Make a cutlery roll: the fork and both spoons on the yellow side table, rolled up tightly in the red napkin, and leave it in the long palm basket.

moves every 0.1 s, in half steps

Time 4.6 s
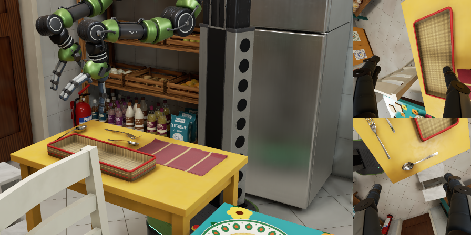C519 R402614682500600500420500440126t500425646i512574647m488574647e437529737 L424613618462588472570548553126t500575645i512426647m488426647e502554677

R505496507 L501498504
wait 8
R504498505498498501500t500501500i500499500m500499500 L503498501t500499500i500501500m500501500
R504506501494492506500t500509500i500491500m500491500 L506496500500506500500t500491500i500509500m500509500
R504514494491480510500t500512500i500488500m500488500 L510496498501514497500t500488500i500512500m500512500
R508516493489462510500t500511500i500489500m500489500 L516496498502524495500t500489500i500511500m500511500
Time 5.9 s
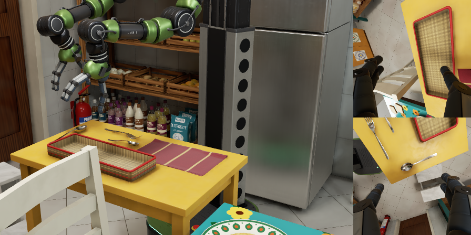C519 R402614681499600499421498438120t500430646i512568647m488568647e439533738 L424613618461588472571548552121t500570646i512432647m488432647e503555677

R510510492492446507500t500510499i500490499m500490499 L522496496504532492500t500489500i500511500m500511500
R515504495498436505500t500511500i500489500m500489500 L526496495505538492500t500489500i500511500m500511500
R518500496501430504500t500511500i500489500m500489500 L528496494505540492500t500489500i500511500m500511500
R521496499504428501500t500512500i500488500m500488500 L528496494503542490500t500489500i500511500m500511500
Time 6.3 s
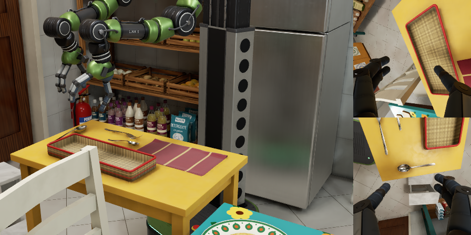C519 R403617679496600494447493416089t500446646i512552647m488552647e443535737 L428613617461590483582543537090t500554646i512447647m488447647e503554675

R522492501506428500500t500511497i500489496m500489496 L528496494503542490500t500489500i500511500m500511500
R526488501509430497500t500511492i500489491m500489491 L528496496502542489500t500489500i500511500m500511500
R528486501511432496500t500513485i500487484m500487484 L531496497502542489500t500489500i500511500m500511500
R532484499513432495500t500512487i500489488m500489488 L533496499500542489500t500489500i500512500m500512500
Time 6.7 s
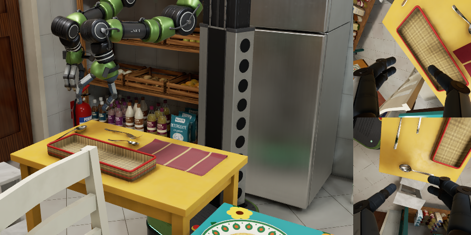C519 R407616678499600497484497401058t500461638i512536638m488536638e447535735 L432613616463593493591538517064t500541646i512460647m488460647e503553673

R532484499513434495500t500511492i500489493m500489493 L535496498500542489500t500488500i500512500m500512500
R533490499509432497500t500511497i500490498m500490498 L536494500500542489500t500488500i500512500m500512500
R531496497504430499500t500509499i500489499m500489499 L539494501498542490500t500496499i500503499m500503499
R533498503496426501500i500494499m500494499 L542494504498542490500t500486496i500511497m500511497
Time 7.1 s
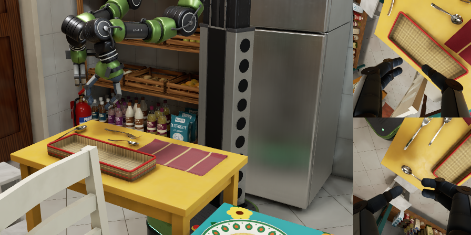C519 R412614677501600503522503402032t500475630i512523631m488523631e453539734 L438612615468595502595532495038t500528646i512473647m488473647e505554673

R538494510492426503500t500503499 L544494505498542490500t500497499i500502499m500502499
R545488518492428503500t500506497i500497498m500497498 L550492508496542489500t500488497i500510498m500510498
R550482520496430501500t500503500i500498500m500498500 L555494510496544489500t500502502i500500502m500500502
R548484515500430500500t500505498i500497499m500497499 L564492513496544489500t500494499i500504500m500504500
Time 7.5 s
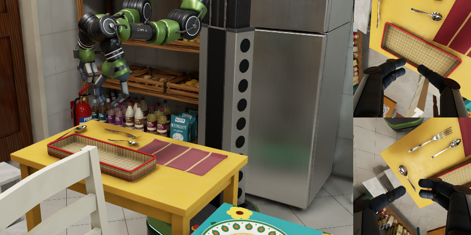C519 R418613678500600500559500419022t500481628i512519630m488519630e462554745 L446612616475596508592527472023t500519644i512480645m488480645e508557675

R546488509500430500500t500500501i500499501m500499501 L571494515496544489500t500505502i500497501m500497501
R542492504500428500500t500504498i500497499m500497499 L579492518495542491500
R542494504500428500500t500498501i500500501m500500501 L582492521495542491500
R542494504501428502500 L585490524493542492500
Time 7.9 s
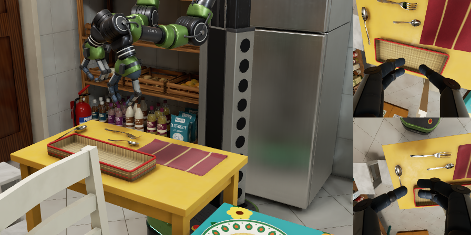C519 R425611679500600500586500448017t500483628i512517630m488517630e469562752 L458611618482598511584521450029t500523645i512477646m488477646e516564680

R542494504501428502500 L588490526492542490500
R542496504500428500500t500499501 L588490526492542490500
R541496502500428500500 L588492526493540492500
R541496502500428500500 L588492526493542492500
